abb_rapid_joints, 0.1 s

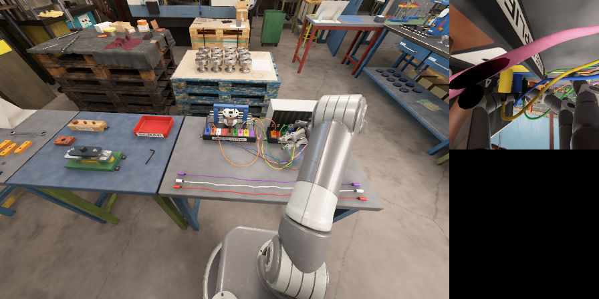R joints 10 49 -30 85 40 111 96, 679 -92 71, 28 80 -53, -95 31 -2, 6, tips 0 -16 159, 30 94 176, 0 14 162, -30 95 176. Torso joints 673. Base. Camera 14 167 677, 63 9 -77, 14 -99 0
MoveAbsJ [9.9,49.5,-30.3,85.1,39.8,111.3,96.4], vmax, fine, tool0;
g_MoveTo 6.3;
Set_thumb [0.0,-16.0,159.1];
Set_index [30.3,94.1,176.3];
Set_middle [0.0,13.6,161.8];
Set_ring [-30.3,94.7,176.3];
Set_torso [672.6];
Set_base [0.0,0.0,0.0];

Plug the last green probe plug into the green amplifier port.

MoveAbsJ [10.2,50.5,-29.9,84.6,39.8,111.4,96.2], vmax, fine, tool0;
g_MoveTo 0.0;
Set_thumb [0.0,8.9,140.1];
Set_index [30.3,94.2,176.2];
Set_middle [0.0,-24.5,129.9];
Set_ring [-30.3,93.7,176.7];
